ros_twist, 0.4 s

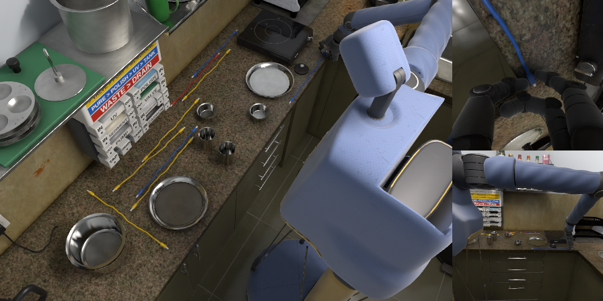R 599 -903 15, 33 -32 -89, 88 -25 41, 0, tips 0 -9 164, 15 22 178, -15 -26 119. Base. Camera -76 688 1502, 37 -41 -83, -74 -67 0

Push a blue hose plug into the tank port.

twist: {linear: {x: 0.001, y: 0.000, z: 0.000}, angular: {x: 0.00, y: 0.00, z: 0.00}}
gripper: {position: 0.000}
thumb: {thumb_x: 0.000, thumb_y: 0.000, thumb_z: 0.007}
index: {index_x: 0.000, index_y: -0.031, index_z: -0.012}
middle: {middle_x: 0.000, middle_y: 0.000, middle_z: 0.000}
cmd_vel: {linear: {x: 0.000, y: 0.000}, angular: {z: 0.000}}
